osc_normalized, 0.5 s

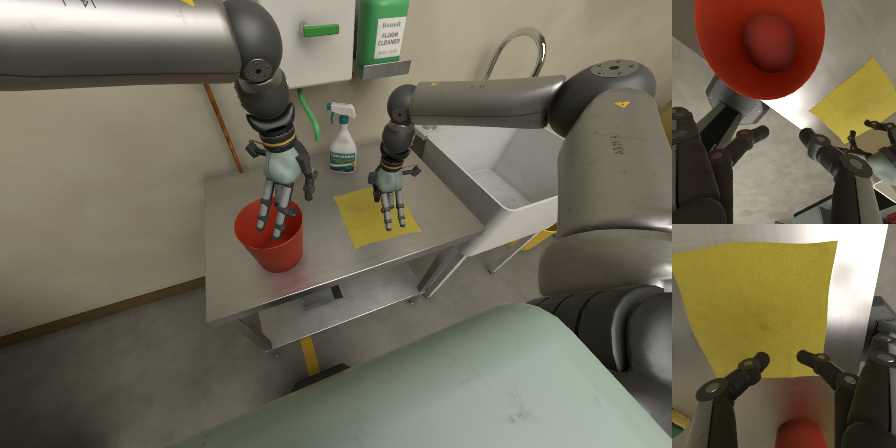R 553 -331 92, 0 3 -100, -100 4 0, 31, tips 0 -26 145, 23 99 132, 0 22 146, -23 101 130. L 491 -75 252, -6 -10 -99, 60 -80 5, 34, tips 0 27 145, 23 -100 131, 0 -25 147, -23 -101 131. Camera 127 -28 631, 58 -21 -79, -34 -94 0

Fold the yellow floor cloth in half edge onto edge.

[-0.142, -0.293, -0.005, 0.029, -0.002, 0.000, 0.45, 0.000, -0.007, 0.004, 0.000, 0.007, -0.003, 0.000, 0.016, 0.002, 0.000, 0.006, -0.006, 0.038, -0.482, -0.352, -0.077, 0.082, 0.556, 0.45, 0.000, 0.000, 0.000, 0.000, 0.000, 0.000, 0.000, 0.000, 0.000, 0.000, 0.000, 0.000]
